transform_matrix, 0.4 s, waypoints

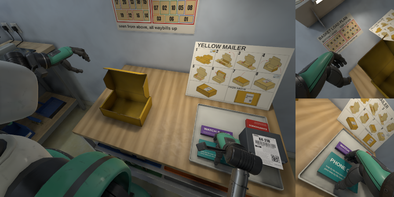R 396 -470 801, 0 0 -100, 100 1 0, 90, tips 15 -6 124, 21 99 125, 4 99 125, -13 99 122, -28 99 105. L 488 164 1068, 51 -16 -84, -80 28 -54, 44, tips 15 -17 125, 21 -76 125, 4 -77 125, -12 -77 121, -28 -79 109. Base. Camera 102 -327 1392, 61 30 -73, 35 -93 -9
right matrix: -0.014 1.000 -0.003 0.396 1.000 0.014 0.001 -0.470 0.002 -0.003 -1.000 0.801; gripper: 0.090; thumb: 0.015 -0.006 0.124; index: 0.021 0.099 0.125; middle: 0.004 0.099 0.125; ring: -0.013 0.099 0.122; little: -0.028 0.099 0.105
left matrix: -0.321 -0.796 0.513 0.488 -0.947 0.279 -0.160 0.164 -0.016 -0.537 -0.843 1.068; gripper: 0.044; thumb: 0.015 -0.017 0.125; index: 0.021 -0.076 0.125; middle: 0.004 -0.077 0.125; ring: -0.012 -0.077 0.121; little: -0.028 -0.079 0.109
base: 0.000 0.000 0.000

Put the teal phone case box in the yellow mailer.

right matrix: -0.014 1.000 -0.002 0.395 1.000 0.014 0.001 -0.470 0.001 -0.002 -1.000 0.794; thumb: 0.015 -0.006 0.125; little: -0.028 0.100 0.104
left matrix: -0.321 -0.796 0.513 0.488 -0.947 0.278 -0.161 0.164 -0.015 -0.537 -0.843 1.068; thumb: 0.015 -0.018 0.124; index: 0.021 -0.077 0.125
